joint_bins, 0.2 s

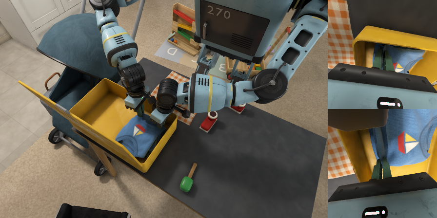R joints 93 39 -103 95 72 -61 -32, 489 -185 65, 9 11 -99, 99 5 9, 5. L joints 81 -2 -85 66 -121 76 154, 493 -81 66, 8 -10 -99, 99 -6 9, 7. Torso joints 460. Base. Camera 859 151 806, -49 -29 -82, -51 86 0

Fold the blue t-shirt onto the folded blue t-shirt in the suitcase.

126 125 128 122 133 127 123 0 126 128 129 125 131 128 128 16 128 128 128 128
